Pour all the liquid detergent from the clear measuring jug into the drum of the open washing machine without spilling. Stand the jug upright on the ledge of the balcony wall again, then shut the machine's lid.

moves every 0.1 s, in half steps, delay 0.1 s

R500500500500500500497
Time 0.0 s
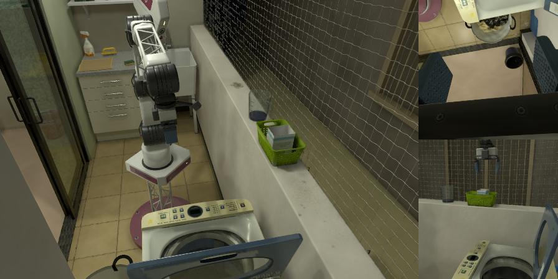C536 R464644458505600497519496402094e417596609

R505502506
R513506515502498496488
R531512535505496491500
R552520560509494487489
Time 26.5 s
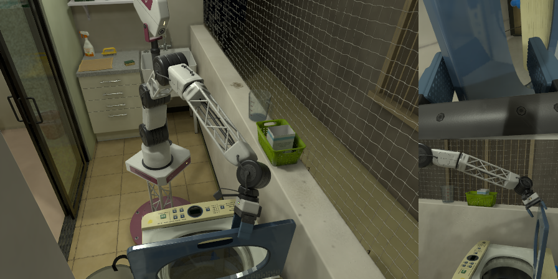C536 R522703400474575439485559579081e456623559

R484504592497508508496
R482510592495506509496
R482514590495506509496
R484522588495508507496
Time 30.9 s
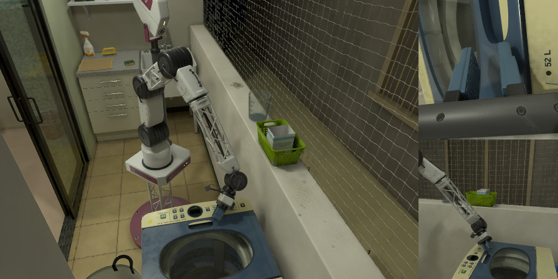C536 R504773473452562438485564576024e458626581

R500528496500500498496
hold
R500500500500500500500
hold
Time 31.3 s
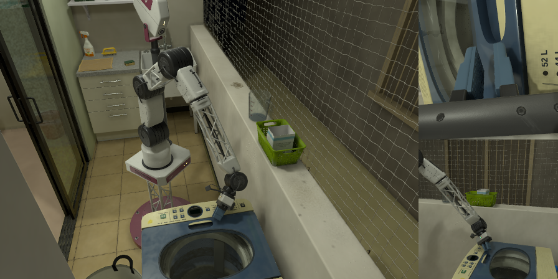C536 R504774473451562438485564576015e459626581

hold
hold
hold
R500494500
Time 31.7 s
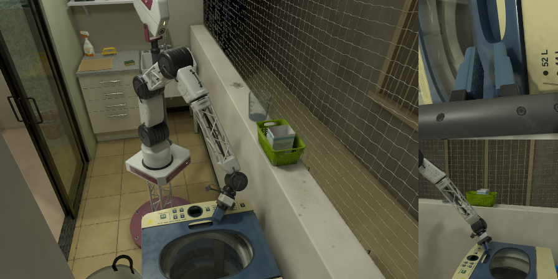C536 R504774473451562438485564576016e459626581

R500484502500500500510
R499464506
R497448514500500500540
R494438527
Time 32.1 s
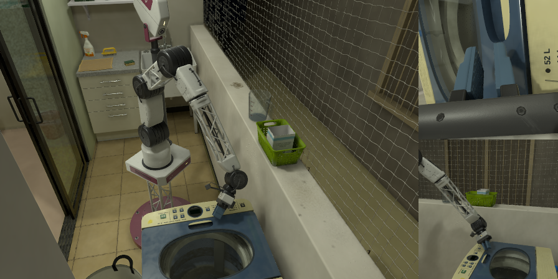C536 R504770474451562438485564576016e457624583

R493436537500500500540
R492436543500500500540
R492440541500500500535
R495456529
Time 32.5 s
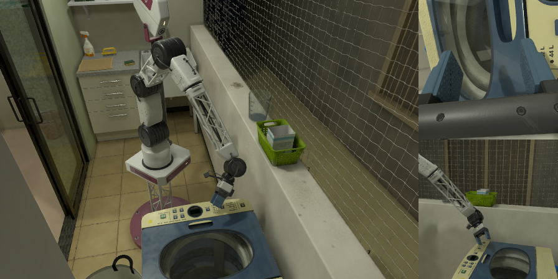C536 R503757481452562438485564576074e449617593

R496474518
R499490508
R500496502
hold
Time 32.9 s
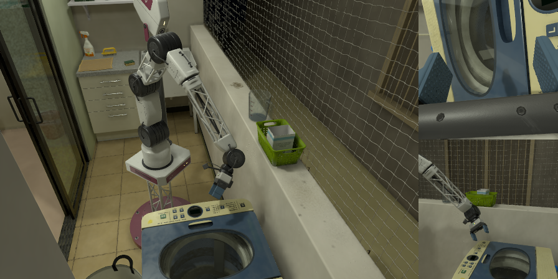C536 R502750486452562438485564575094e445614599

hold
hold
hold
hold
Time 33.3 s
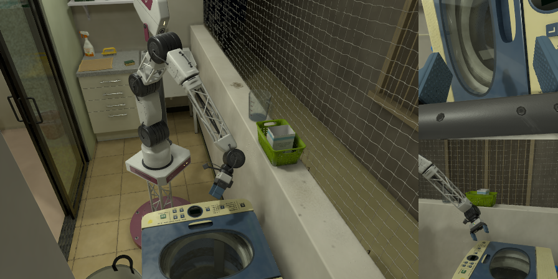C536 R502750486452562438485564576094e445614599

hold
hold
hold
hold
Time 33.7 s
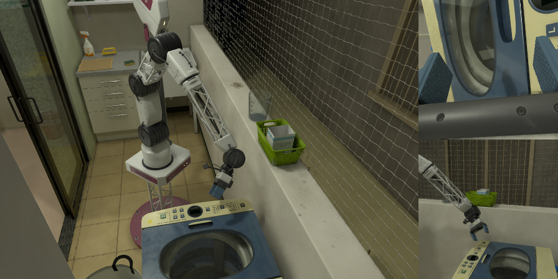C536 R502750486452562438485564576094e445614599

hold
hold
hold
hold
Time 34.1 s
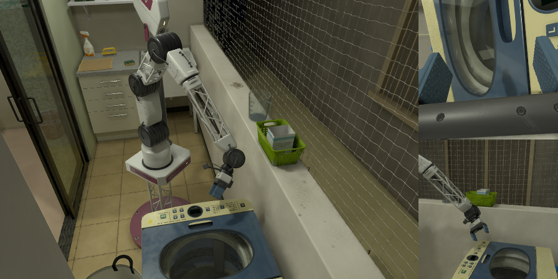C536 R502750486452562438485564576094e445614599

hold
hold
hold
hold
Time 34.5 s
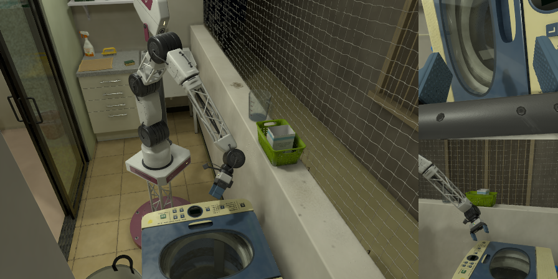C536 R502750486452562438485564576094e445614599

done
